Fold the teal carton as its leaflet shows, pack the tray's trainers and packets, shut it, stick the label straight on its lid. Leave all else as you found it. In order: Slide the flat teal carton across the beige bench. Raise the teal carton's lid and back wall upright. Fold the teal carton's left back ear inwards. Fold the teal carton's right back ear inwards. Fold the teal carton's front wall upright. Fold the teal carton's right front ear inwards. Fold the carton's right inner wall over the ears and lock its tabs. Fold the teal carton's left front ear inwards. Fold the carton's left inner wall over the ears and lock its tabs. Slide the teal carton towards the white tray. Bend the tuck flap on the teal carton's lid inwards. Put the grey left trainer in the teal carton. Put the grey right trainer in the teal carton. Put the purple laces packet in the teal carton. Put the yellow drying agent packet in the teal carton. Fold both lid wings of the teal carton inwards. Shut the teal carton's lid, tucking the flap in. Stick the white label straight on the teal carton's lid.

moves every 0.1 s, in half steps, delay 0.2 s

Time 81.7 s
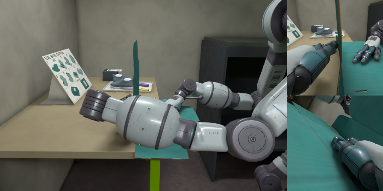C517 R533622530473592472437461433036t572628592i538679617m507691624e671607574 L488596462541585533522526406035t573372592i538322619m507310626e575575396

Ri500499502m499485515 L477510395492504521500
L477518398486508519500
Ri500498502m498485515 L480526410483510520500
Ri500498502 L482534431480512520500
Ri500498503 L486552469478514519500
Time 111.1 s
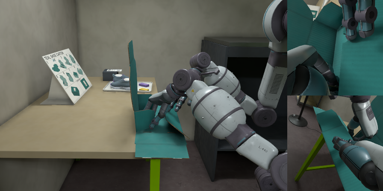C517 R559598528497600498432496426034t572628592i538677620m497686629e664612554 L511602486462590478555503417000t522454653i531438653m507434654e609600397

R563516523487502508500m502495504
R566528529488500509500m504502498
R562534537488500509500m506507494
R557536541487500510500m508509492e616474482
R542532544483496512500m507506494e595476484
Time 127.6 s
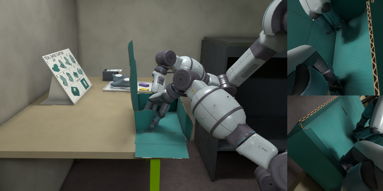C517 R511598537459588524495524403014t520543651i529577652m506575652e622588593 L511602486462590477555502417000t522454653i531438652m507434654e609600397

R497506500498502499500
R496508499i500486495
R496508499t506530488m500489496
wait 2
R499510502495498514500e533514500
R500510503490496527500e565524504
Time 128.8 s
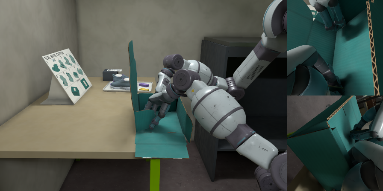C517 R511598538438577515493513401011t519546651i530578653m506576654e640594594 L511602486462590478555503417000t522454653i531438653m507434654e609600397

R497522508511500516500
R495526506517500510500
R495530506517502510500t506530487m500487494
R494532508513502510500
hold
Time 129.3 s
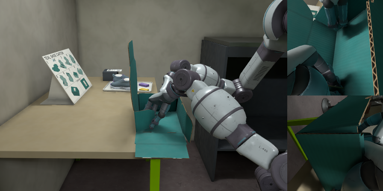C517 R512599538427567516493516402011t519546651i530578653m506576655e646595595 L511602486462590478555503417000t522454653i531438653m507434654e609600397

R494530508507504508500
hold
hold
R496532509512504511500
R497534508516502515500e532516484
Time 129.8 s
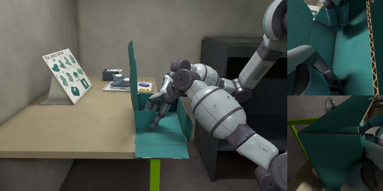C517 R512599538427567516494518402011t519546651i530578653m505576655e645594596 L511602486462590478555503417000t522454653i531438653m507434654e609600397

R497536508518502516500e534516485
R497536508520504517500e538516486
hold
hold
R497538508
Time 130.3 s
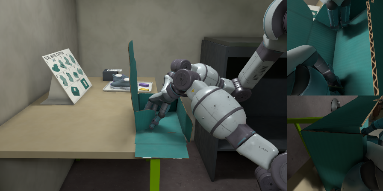C517 R512599538426564518497524403011t520546651i530580653m505575655e645594596 L511602486462590478555503417000t522454653i531438653m507434654e609600397

hold
R497538508512508517500
R497538508516508519500
R497540508522508521500
R498542506523506522500
R498544506523508522500
R496544505519510522500
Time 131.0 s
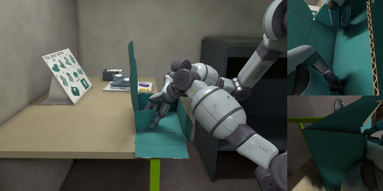C517 R512598539424562520499530405011t521548651i530582653m505576655e644593597 L511602486462590478555503417000t522453653i531438653m507434654e609600397

R496546502 L500540500
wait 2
Lt502481493i498510496m500506497
L500538500t500499500i500501500m500501500
Lt500501500i500499500m500499500
L497536500i501499500
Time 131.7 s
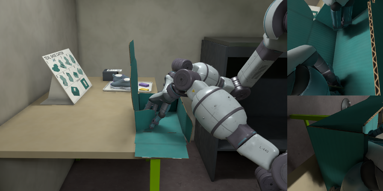C517 R512598539423560523499535406011t522550650i529584653m505578655e644592598 L511602486462590478555503416000t522454653i530438653m507434655e609600397

L497534500t501499499i501498500m500499499
L497532500t501500500m500498500
Lt501503499i502492501m500495500
Lt501506500i501486502m500492500
Lt500506500i500483503m499493500
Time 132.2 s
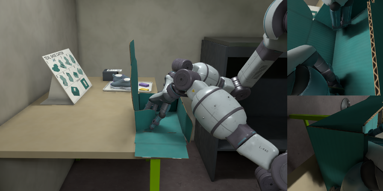C517 R512598539423559523499535406011t522550650i529584653m505578655e644592598 L511602486461589478555503416003t522458653i531437652m507431654e609600397

Lt500503500i500481504
Lt500502501i500482505
Lt500499500i500487504
Lt500497500i500491504m500501500
R494544501504508518500 Lt501490498i500496502m500503499
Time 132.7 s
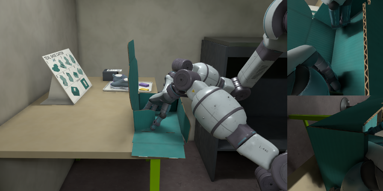C517 R512598540424560523498534406011t522548651i529582653m505576655e644593597 L511603486461589477555502416015t521462653i529429651m506424654e609600397

R496542502491508516500 L496528502t502484496i501500501m500505498
R496538505480508513500 Lt502486496i501501500m500505498
R497532510479508512500e558520483 Lt501493498i501499501
R497528510474504511500 Lt500499500i501497502m500501500
R496526512471500508500 Lt500501500i501496502
R496522512468496506500 Lt499502501i501495503
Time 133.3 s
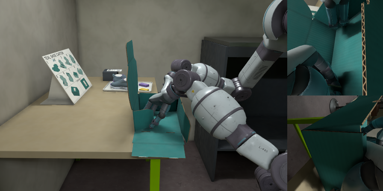C517 R512599539427566518495520402010t520546651i530578653m505574654e646594597 L511603486462590478555503416001t523451651i529431651m506428653e609600397

R496518515466492505500 Lt499503501i500494503m500500501
R498518513471488506500 Lt499503501i500493503
R497520510487486508500 Lt499502501
R500524507498486509500 Lt499502501
R499526504504486511500 Lt500504501m500497500
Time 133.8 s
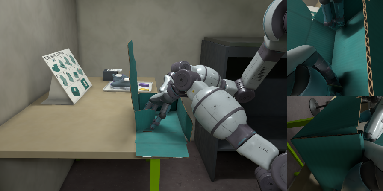C517 R512599540429570508488499401010t517546651i530575653m505576655e651595596 L512603486462590478554502416004t522454652i529432651m506428654e609600397

R499530504506488512500
R499532504509488512500
R499534504507490510500
R499534504503492512500 Lm500499500
hold
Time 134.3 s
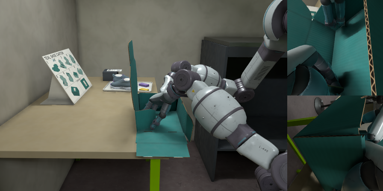C517 R512599540428568512491508401010t518546651i530577653m505576655e649594597 L512603486462590478554502416008t521457653i529432651m506425654e609600397

hold
R496530505494494505500e525508496
R496526505490494500500
R495522506487492498500 Lt500502500
R494518508485492494500
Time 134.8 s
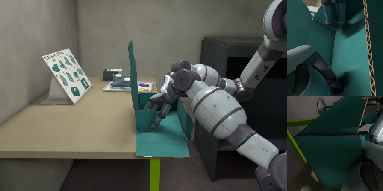C517 R512599540429570511492507401010t517546651i530576653m505575654e648594596 L512603486462590478554502416008t521457653i529432651m506424654e609600397

R494514508483492490500
R494512508482492487500 Lt501500500
R492508507484492485500 Lt501498500i501494503m500501500
R492506507485494484500 Lt501496500
R494504505485496484500t508528488i499482493m501486494 Lt501495499m500505499
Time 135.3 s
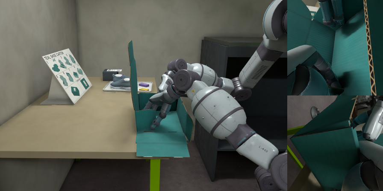C517 R512599540434575502494498400009t517547651i530577653m505576655e646593598 L512603486462590478554502416009t521458652i529432651m506424654e609600397

R492502504485496484500
R493502502 Lt500499500i500492503m500503500
R493502502495500494500
Lt500501501i500491504m500499501
Lt500502501
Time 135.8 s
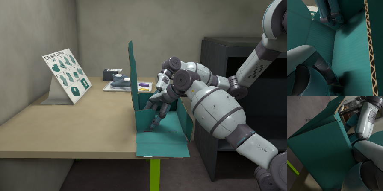C517 R512599541443582492498489401008t517549650i530576653m505577654e641591599 L511603487462590478554502416003t521455652i529433651m506429654e609600397

R496504502498500496500
R494508501504500488500
R493512500511500478500 L495528494t500504500m500496500
R491518498513500472500 L495530494
R491524498514500471500
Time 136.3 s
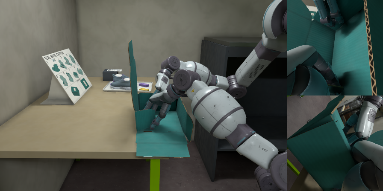C517 R512599541448585495497492400008t517548650i530576653m505577654e637589600 L512603486462590478554502416006t521456653i529433651m506427654e609600397

R493530500516502469500 L495532494
R493534500517502468500
R493540500515500466500 L494534495
R493546502513500467500
R495544506496500475500e476502485
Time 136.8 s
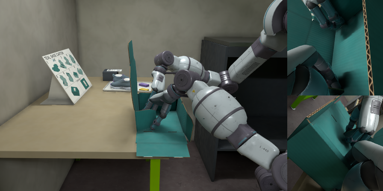C517 R512599540465594507497506400008t518548651i529576653m505575651e624583601 L512603486461590478554503416011t521459653i529432651m506424654e610600397

R496540512482500484500e504516485
R496538515471500488500 Lt501499500
R498534516470500490500 Li501493503
R497530518469500492500
R498528516470500493500 Lt501496500m500503500
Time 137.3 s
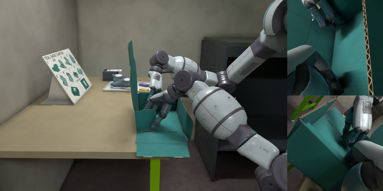C517 R512599541472596492498491400007t517549650i529577654m505577652e623585598 L512603486461590478554503416011t521459653i529432651m506424654e609600397

R498526513480502493500 Lm500505500
Lt501497500
R495524506499500492500
hold
hold
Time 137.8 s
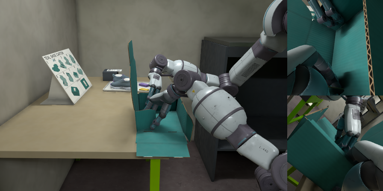C517 R512599542472594478498477403007t517552649i529579654m505580654e626587597 L512603486462590478554503416006t521458653i529432651m506429654e609600397

R498526503512502491500t508521491i500482493m501484496
R498528499522502491500t507515495i500486495m501486497
R497532498528500493500t506510497i500490496m501488498 Lt501499500
R498534496529500492500t506507498i500492497m501489498
R498538496529500492500t506505499i500493498m501491499
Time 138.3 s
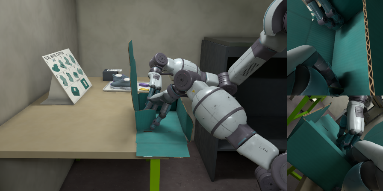C517 R512599541473595487498486401008t517551649i529579654m505580654e625586598 L512603486462590478554503416006t521458653i529432651m506429654e609600397

R498540496527500490500t505504499i500495498
R498542496529500492500t505504499i500496499m501493499
R497544498528500493500
R497536500518500493500t505505499i501498500
Rm500496500
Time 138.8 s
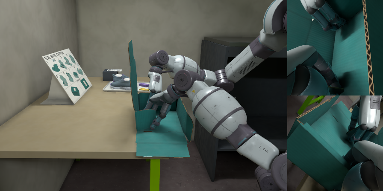C517 R512601540474596512497512401011t518545651i529577653m506576653e619582600 L512603486462590478554503416006t521458653i529432651m506429654e609600397

Rt504506499i501499500
hold
Rt504510498i500498500m500496500
R498526509501502496500t505521493i500491498m501492499
R498520509498502496500t507531487i500484495m501489497
R497514510497500498500t507531486i500483494m501488496
R497510510494500498500
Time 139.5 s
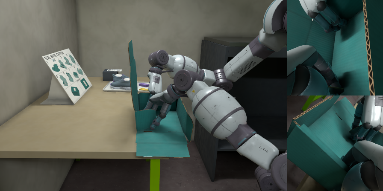C517 R512601540475596514497514401010t519546651i529576653m506575653e618581599 L512603486462590478554503416006t521458653i529432651m506429654e609600397

R499508512486500499500i500483494
R498508513476502499500
R498508516470502500500t506529487m501486495
R498508516469502502500
R499506514468500503500t506527488i499481492
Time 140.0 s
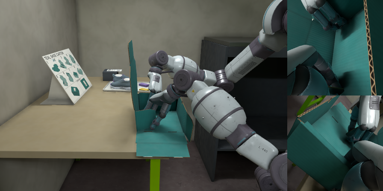C517 R512600540474597501497500400008t519548650i530576653m506576654e622584600 L512603486462590478554502416006t521458653i529433651m506429654e609600397

R499506514470500503500e529522484
R497506510480502500500t507525489m500483492
R497504508
hold
hold
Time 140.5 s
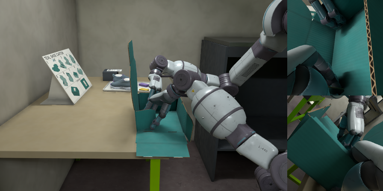C517 R512601541472594479497477403007t518551650i530577653m506578655e627588597 L512603487462590478554502416006t521458653i529433651m506429654e609600397

R498502509502502504500
R499502512503504510500
R499502514503506512500t507523490i499480492m501481491
R500500517504506511500
R500500520506506512500 Lt501502500i501491503m500495500
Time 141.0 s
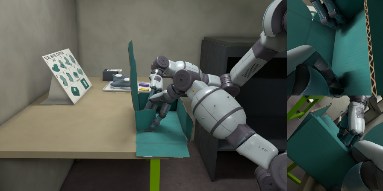C517 R512601542467592481497479402007t518551649i530578654m506579655e630589597 L512603487462590478554502416006t521458653i529433651m506429654e609600397

R498500519505506514500
R498500516
hold
Rt507521491m500479490
hold
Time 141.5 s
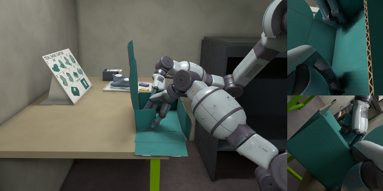C517 R512601543460590485496482402006t519551650i530577653m506579656e634589598 L511603487461590479554503416012t521459653i529429652m506424654e609600397

R496500512502502504500
R497502510508504513500
R498502509512506524500
R501504506514508531500
R501504506516508532500
R501508506519506534500
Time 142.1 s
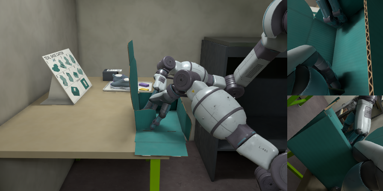C517 R513601543454588489496486401006t519551650i529577653m505578656e637590599 L511603487461590479554503416012t521459653i529429652m506424654e609600397

R501512506519504534500
R498518506519504534500
R496524505519502532500t506527487i500483494m502485493 Li500495503
R496532505520502533500
R496538505520502533500e560524480 Lt500499500
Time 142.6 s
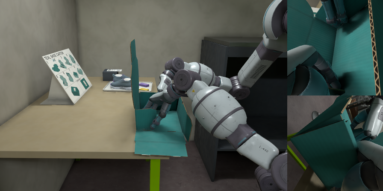C517 R513600543438578504494501400006t520550651i530576652m505576655e645592599 L512602487461590479554504416012t521459653i529429652m506424654e609600397

Re557524481 Lt500499500
hold
R494538508505498524500
Lt500497500i501496502m500505500
hold
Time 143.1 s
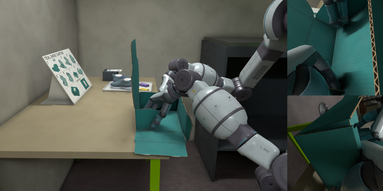C517 R513600543434574512493509401006t521549651i530576652m507576655e646593598 L512602487461590479554504416012t521459653i529429652m506424654e610600397

R494536508504500521500
R494532508504500511500
R491526508507500498500
R490518507506502489500 Lm500498500
R490512507505504484500 Lm499500500
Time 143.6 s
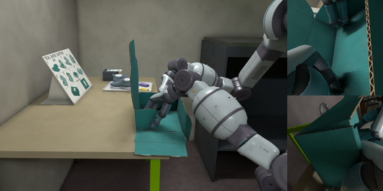C517 R513600543437577512493510401006t521549651i530576652m507575655e642592598 L512603487461590479554504416007t521457653i529429652m506429654e610600397

R490508510500502480500
R492506511493502480500e474494495 Lm500501500
R492506514480502483500e487500490
R494506515472502487500e499506492 L494536491
R494506518470500487500e503506492
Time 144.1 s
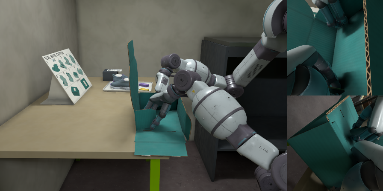C517 R513600543453587510494508401006t521549651i530576653m506575654e633590597 L512603487461590479554504416007t521457653i529429652m506429654e610600397

R494506518470500487500
R492506517468502486500t505525488i499481493 Lt500503500i501495502m500495500
R494506515470502487500 Lt500499500i501496502m500501500
R495504514479502492500 Lt501502500i501495502m500496500
R494504511
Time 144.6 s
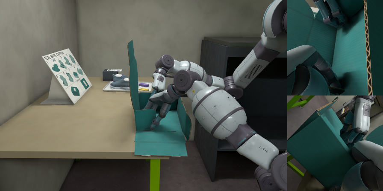C517 R513601544462591485494481402006t521552650i531577653m507578655e633592594 L512603487461590479554504416009t521458653i529429652m506427654e610600397

R494504511498502496500t505523489m500482493 Lt501498499i500496502m500502500
Lt500501500i500495502m500499500
hold
Lm500499500
Lm500499500
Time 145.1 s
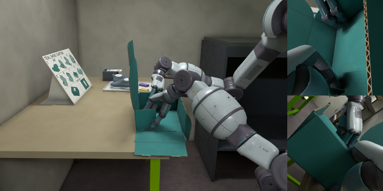C517 R513601544464591479494476403005t520552650i531577654m506579655e633592593 L512603487461590479554504416010t521458653i529429652m506426654e610600397

Lm500499500
hold
R495502514t506522490i498480491 L494536488
R495502516 L495538484
R496502519497502498500 L494538481
R496502522t505524489i500482493m500484494 L493540480
R495502524495502496500 L491542478
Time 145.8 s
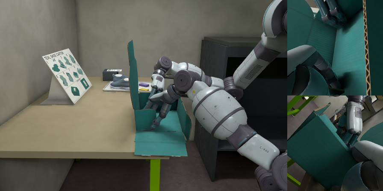C517 R513601544464591479494476403005t520552649i529577653m506579655e633592594 L512603486461590479554504416013t521459653i529426653m506424654e610600396

R496502525 L493542480
hold
hold
hold
hold
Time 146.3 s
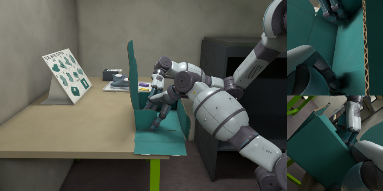C517 R513601546464591479494475403005t519553649i530577654m505579655e634592594 L511603484461590480554505416013t521459653i528426653m506424654e611600394

R497500510508502503500
R498500506521502508500
R499502504529502512500
R499502502532504511500
R499504502533504510500
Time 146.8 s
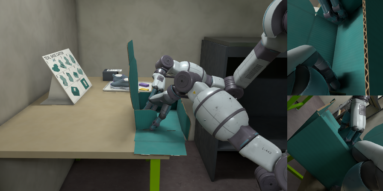C517 R513601546459591491494488401005t520553649i530577654m505579655e635591596 L511603484461590479554504416013t520459653i528426653m506424654e611600395

R497506500533504510500
R497508500533504513500
R499510502532504514500e506502502
R498512503524502515500t505526487m501487495
R498516506516500519500
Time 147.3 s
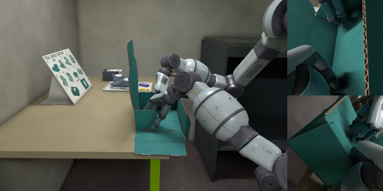C517 R513600545449584517491514401005t521551651i530576653m505576654e635590598 L511603484461590479554504416013t520459653i528426653m506424654e611600395

R500520507510498523500
R500524507508496526500t504528486i500485495m501490496
R500528507507496528500t505526487i500484494m501488494 L496542492
R500532507507496528500
hold
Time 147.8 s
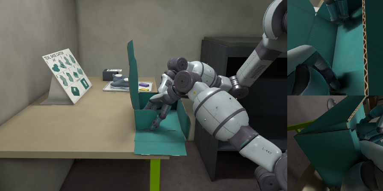C517 R513601544434572520490518402004t521550651i530575651m506574655e645591600 L511603484460590479554505416013t520459653i528426653m506424654e611600394

hold
hold
R498534506503500520500
R498538506503498522500
R500542507502498524500
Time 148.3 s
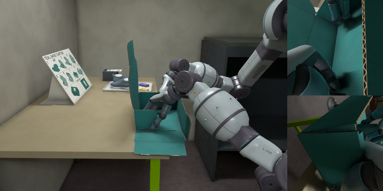C517 R513600544432571520491519402004t521550651i530574651m506574654e645591600 L511603484460590479554505416014t520459653i528425653m506424654e611600394

R500546507502498527500
hold
hold
hold
Rt504521491i499489497m500491496
